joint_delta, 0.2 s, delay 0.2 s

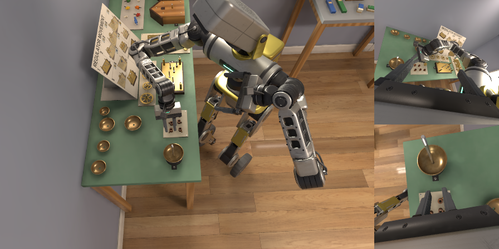R joints 55 46 -64 129 -118 82 22, 376 -87 101, 25 33 -91, 80 -60 0, 27. L joints 72 50 -16 144 -69 76 46, 249 68 406, 23 -85 -47, -84 -42 34, 110. Torso joints 412. Base. Camera 689 332 1118, -33 -33 -88, -70 72 -1

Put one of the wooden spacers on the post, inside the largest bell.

R432577483532461432459501 L501500500500500500500500 B500500500
